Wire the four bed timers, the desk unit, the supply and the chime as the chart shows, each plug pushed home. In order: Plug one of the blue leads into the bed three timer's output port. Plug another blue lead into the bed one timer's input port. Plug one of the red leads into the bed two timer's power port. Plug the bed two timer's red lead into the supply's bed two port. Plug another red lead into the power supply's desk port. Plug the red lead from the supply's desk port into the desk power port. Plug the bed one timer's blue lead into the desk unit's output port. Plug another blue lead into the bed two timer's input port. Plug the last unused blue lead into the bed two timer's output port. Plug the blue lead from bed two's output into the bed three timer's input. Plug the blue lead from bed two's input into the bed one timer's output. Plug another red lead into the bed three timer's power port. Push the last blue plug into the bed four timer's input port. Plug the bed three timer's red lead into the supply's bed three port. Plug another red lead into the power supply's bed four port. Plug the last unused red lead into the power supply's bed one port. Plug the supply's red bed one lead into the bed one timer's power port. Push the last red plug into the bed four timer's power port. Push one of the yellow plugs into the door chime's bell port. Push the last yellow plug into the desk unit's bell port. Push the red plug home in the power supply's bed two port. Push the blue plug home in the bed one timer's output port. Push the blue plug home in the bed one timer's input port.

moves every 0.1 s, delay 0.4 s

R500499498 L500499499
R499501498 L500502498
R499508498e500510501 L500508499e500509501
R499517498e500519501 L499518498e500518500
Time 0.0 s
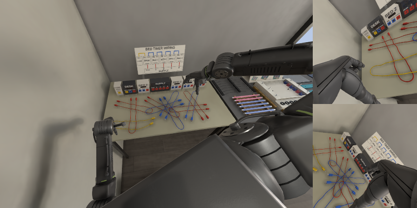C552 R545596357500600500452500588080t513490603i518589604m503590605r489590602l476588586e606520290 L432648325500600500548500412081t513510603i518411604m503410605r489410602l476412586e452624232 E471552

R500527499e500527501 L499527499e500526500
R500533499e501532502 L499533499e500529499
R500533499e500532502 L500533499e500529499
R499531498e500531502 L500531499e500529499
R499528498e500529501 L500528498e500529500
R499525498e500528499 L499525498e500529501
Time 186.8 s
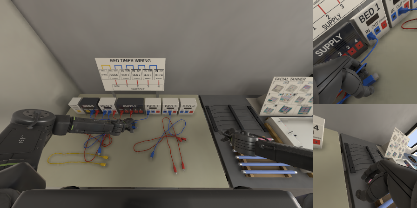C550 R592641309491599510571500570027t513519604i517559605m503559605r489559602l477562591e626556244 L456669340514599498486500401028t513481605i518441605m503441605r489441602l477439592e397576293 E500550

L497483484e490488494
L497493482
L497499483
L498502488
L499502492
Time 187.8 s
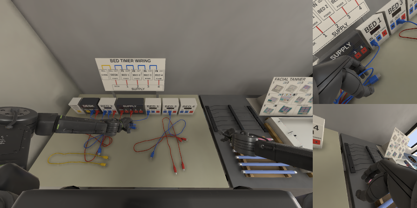C550 R592642309491599510571500570027t513519604i517559605m503559605r489559602l477562591e626556245 L455658335514599498486500401028t513481605i518441605m503440605r489441602l477439592e390568290 E500550

L523501501
L531501502
L536503501e526509520
L538504499
L535505497
L528505497
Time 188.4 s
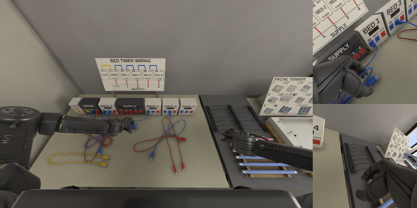C550 R593642309491599510571500570027t513519604i517559605m503559605r489559602l477562591e626556245 L458659335514599498486500401028t513481605i518441605m503440605r489441602l477439592e392569291 E500550

L518504497
hold
L504500498
hold
hold
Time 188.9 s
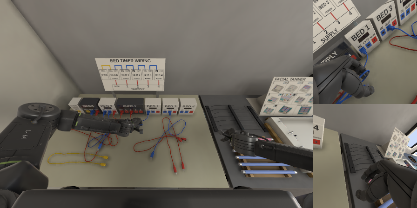C550 R592642308491599510571500570027t513519604i517559605m503559605r489559602l477562591e626556244 L471661335514599498486500401028t513481605i518441605m503440605r489441602l477439592e401573298 E500550

hold
L497494493
L493490485
L488489474
L484493464e479498484
L479502458e478503480
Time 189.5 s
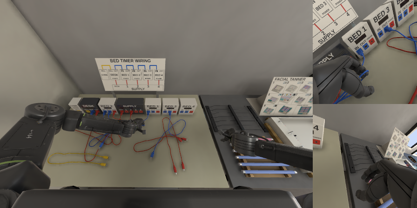C550 R592642309491599510571500570027t513519604i517559605m503559605r489559602l477562591e626556245 L474661334514599498486500401028t513481605i518441605m503440605r489441602l477439592e403575298 E500550

L476512458e479507478
L475520465
L474523474
L476517487
L480506499
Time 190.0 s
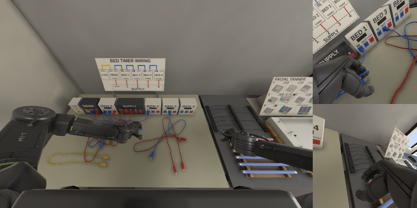C550 R592642309490599510571500570027t513519604i517559605m503559605r489559602l477562591e626556245 L469659325514599498486500401028t513481605i518441605m503440605r489441602l477439592e397574294 E500550

L486493512
L492484522
L497480531e502481511
L499482537e507481516
L499488538
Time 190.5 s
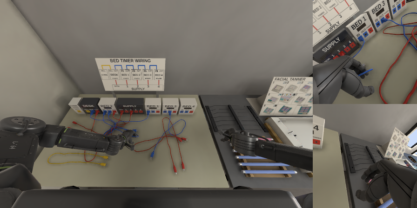C550 R592642309491599510571500570027t513519604i517559605m503559605r489559602l477562591e626556245 L460665316514599498486500401028t513481605i518441605m503440605r489441602l477439592e390577286 E500550

L499494534
L498498523
L499499512
hold
hold
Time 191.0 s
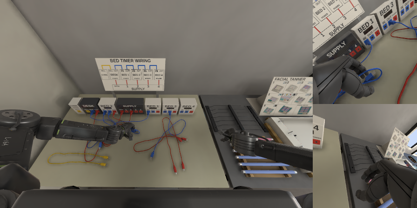C550 R592642309491599510571500570027t513519604i517559605m503559605r489559602l477562591e626556245 L458659328514599498486500401028t513481605i518441605m503440605r489441602l477439592e391570290 E500550

hold
hold
hold
hold
hold
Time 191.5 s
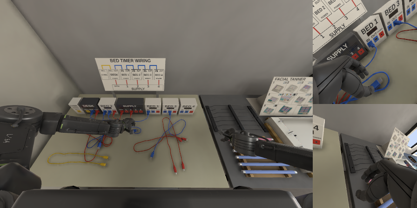C550 R592641309491599510571500570027t513519604i517559605m503559605r489559602l477562591e626556244 L458659334514599498486500401028t513481605i518441605m503440605r489441602l477439592e392569292 E500550

hold
L504506501500496500500t500499500m500501500r500502500l500502500
L509513503500492500500t500494499i500503500m500502500
L513520504500489500500t500498500i500502500
L514522505500489500500t500493498i500503499m500502499
L512523503500491500500t500501500i500501500m500501500
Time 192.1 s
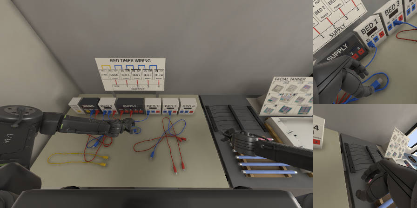C550 R592641309491599510571500570027t513519604i517559605m503559605r489559602l477562591e626556244 L458659334514599498486500401028t513481605i518441605m503440605r489441602l477439592e392569292 E500550

L508521501i500499500e517517506
L504518500i500499501
L501513499
L497508497
L494504496
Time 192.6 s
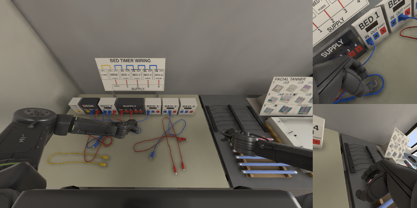C550 R592642309491599510571500570027t513519604i517559605m503559605r489559602l477562591e626556244 L462666335514599499498499400019t513475604i518444605m503443605r489443602l477441592e398576294 E500550

L490501495
L488500495
L488500497
L489500498
L492500499
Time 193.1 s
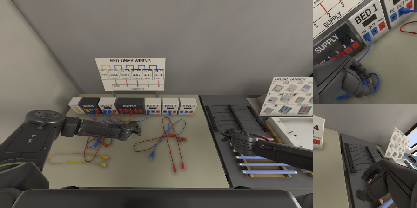C550 R592641309490599510571500570027t513519604i517559605m503559605r489559602l477562591e626556244 L463671335514599500500500400023t513478604i518443606m503443605r489443602l477441592e401579294 E500550

hold
hold
hold
hold
L499500499t499496501i500507500m500505500r500505500l500505500
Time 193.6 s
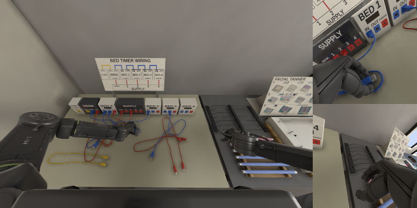C550 R592641309490599510571500570027t513519604i517559605m503559605r489559602l477562591e626556244 L459671334514599500500500400023t513478604i518443606m503443605r489443602l477441592e398579292 E500550

L498500499
Lt500495500i500507500m500505500l500505500
Lt500494500i500507500m500506500r500505500l500506500
Lt500497499i500503499m500501500r500506500l500506500
Lt501486496i499508497m500504499r500508500l500507500
Lt503473490i499515494m500508497r500507500l500506500
